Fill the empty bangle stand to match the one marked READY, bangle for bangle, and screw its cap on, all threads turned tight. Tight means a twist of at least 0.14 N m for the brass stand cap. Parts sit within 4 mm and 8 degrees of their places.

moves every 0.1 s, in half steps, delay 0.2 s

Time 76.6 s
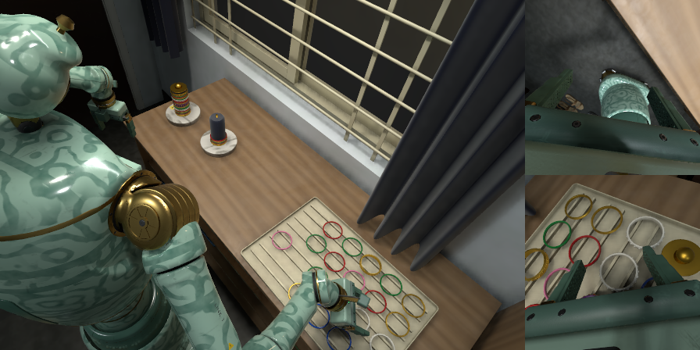C551 R581731312573568489486500401085e495668269 L382707458500600500596500474110e314635441

R498528499
R498518501
R500510500
R500504500
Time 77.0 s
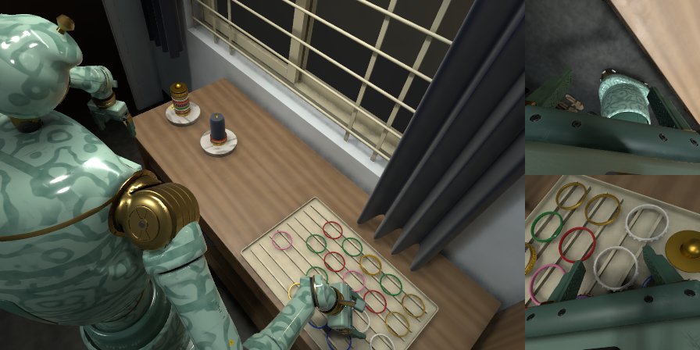C551 R580738312573568489486500401085e494671271 L382707458500600500596500474110e314635441

hold
hold
R500498500500500500483
hold
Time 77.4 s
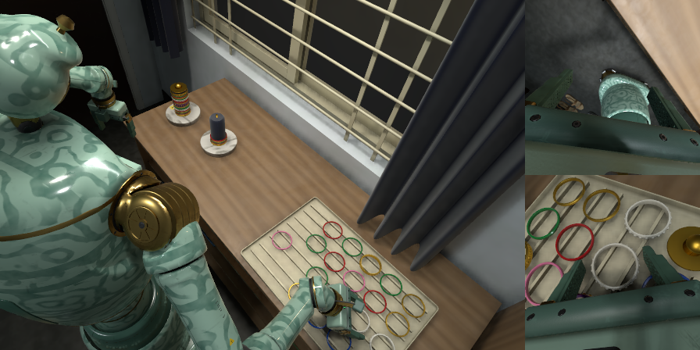C551 R580740312573568489486500401085e494672272 L382707458500600500596500474110e314635441

hold
hold
R500498500
R500484500500496500497
R497466503500490500497e499480480
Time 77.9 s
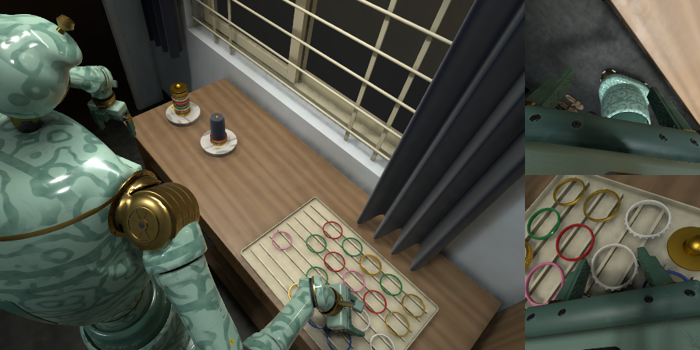C551 R580740312573568489486500401070e494672272 L382707458500600500596500474110e314635441

R479452522500484500500
R458448544500478500500
R440466563500476500500
R429486576500474500500
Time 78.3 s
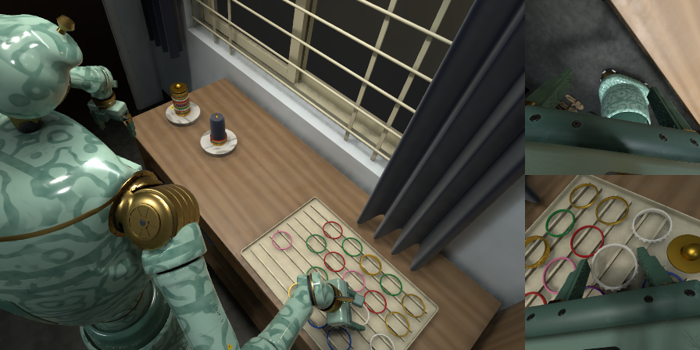C551 R577732316573568496495500400070e494668268 L382707458500600500596500474110e314635441

R424496582500474500500
R425498584500472500500
R425496584500472500500
R425496586502474499500e491522515
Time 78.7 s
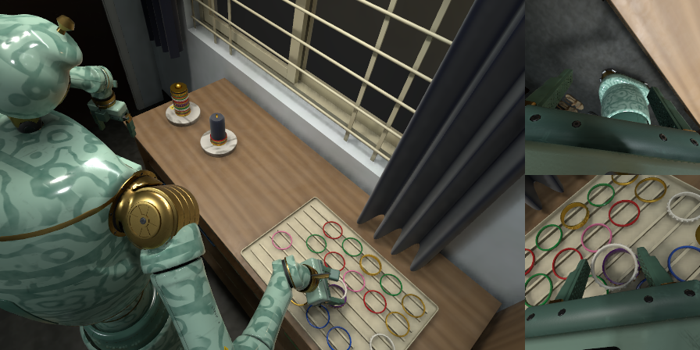C551 R562728332572568510515500401070e491667266 L382707458500600500596500474110e314635441

R426494588502474499500e493526520
R428490587500472500500e500526525
R431488590501472502500
R433486592501472502500
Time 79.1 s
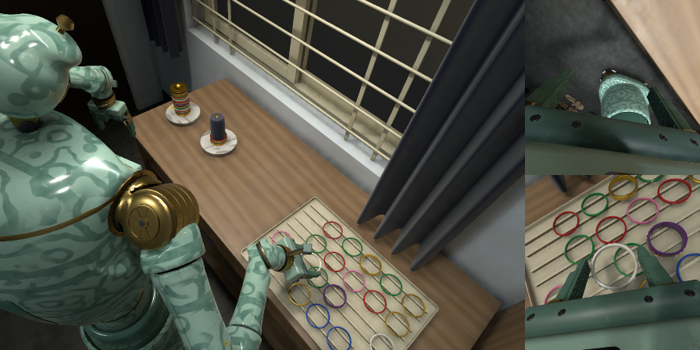C551 R545727351569568525534500406070e489672269 L382707458500600500596500474110e314635441

R437484593500472500500
R440482594500472500500
R440478596501474502500
R442476596501474502500
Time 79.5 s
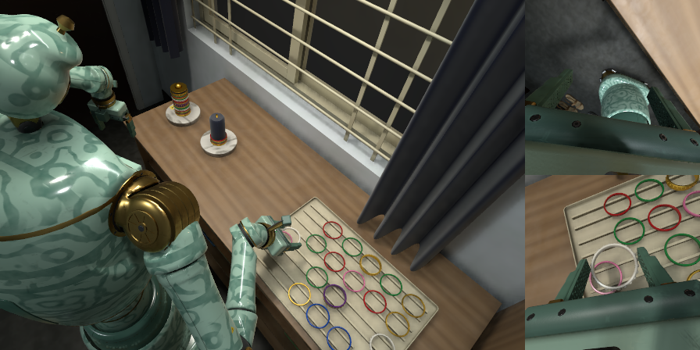C551 R531724372563568538553499415070e492678277 L382707458500600500596500474110e314635441

R445476597502472501500e507532566
R447474597502472501500
R447474597501472502500
R449472596500472500500
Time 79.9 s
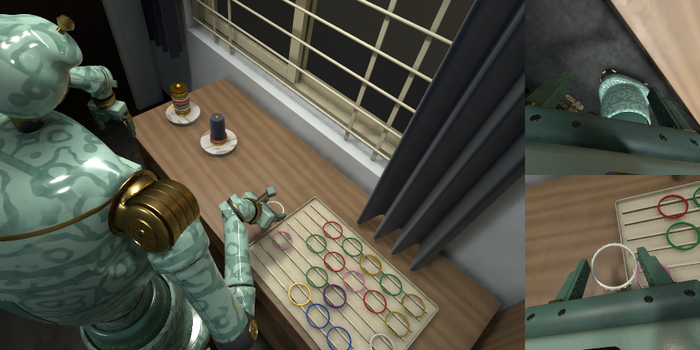C551 R519719393553568550569500428070e494686291 L382707458500600500596500474110e314635441

R449472598500472500500
R447474599501472502500
R447474597501472502500e498510587
R446474595501474502500
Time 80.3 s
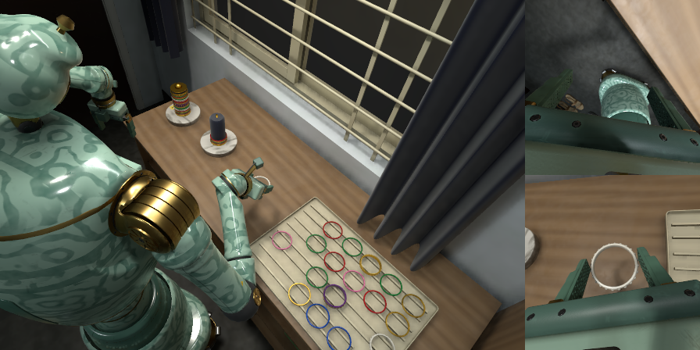C551 R508713415542568560582499443070e496691310 L382707458500600500596500474110e314635441

R447472597501474502500
R449472596500472500500
R449472596500472500500
R447474597501472502500e492482587
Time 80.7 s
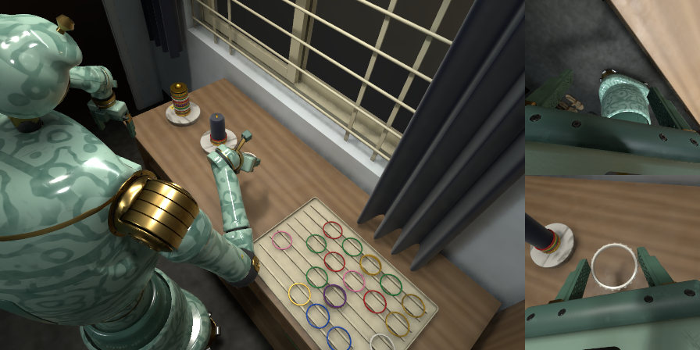C551 R496707436529568567592500461070e495692330 L382707458500600500596500474110e314635441

R446476595502472501500
R444478595502474501500
R444482595501474502500
R442488594500472500500
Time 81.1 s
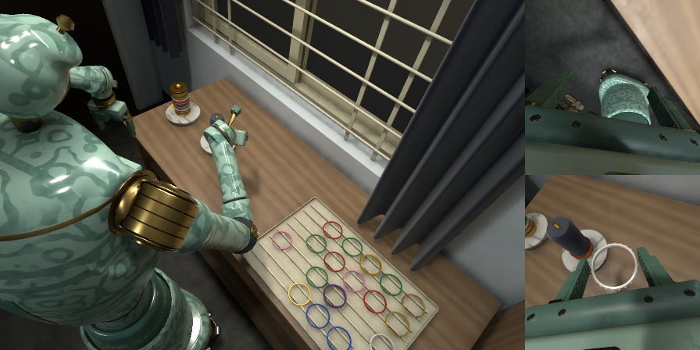C551 R485702457515568572598499481070e494688349 L382707458500600500596500474110e314635441

R441494590500474500500e475460577
R445496583501476502500e471458570
R457498563501482502500e477464554
R473500540501488502500e484476533
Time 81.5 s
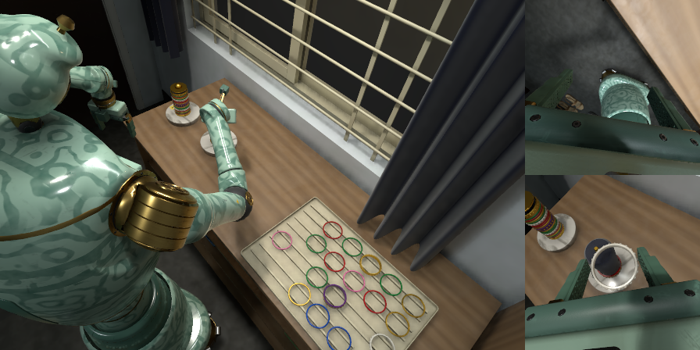C551 R472700478500569573600499500070e490679367 L382707458500600500596500474110e314635441

R488502518
R497500505502498501500
hold
hold
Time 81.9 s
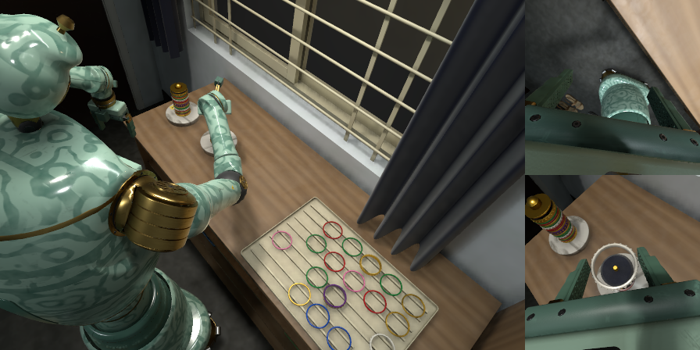C551 R467700485494569573600500508070e487673376 L382707458500600500596500474110e314635441

R500510500
R500520500
R499526498
R501528498
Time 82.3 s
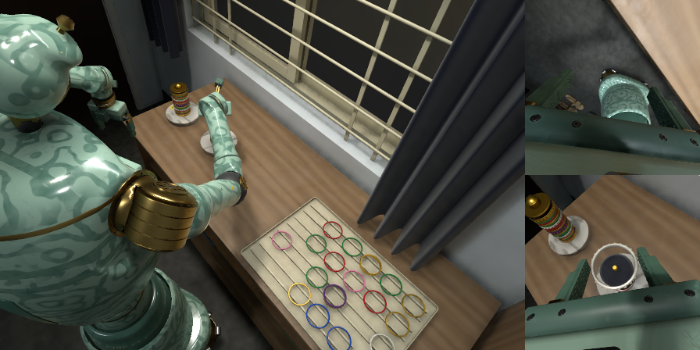C551 R467702486494568573600500508070e487674376 L382707458500600500596500474110e314635441

R501524498
R499518498
R499518498
R500526500
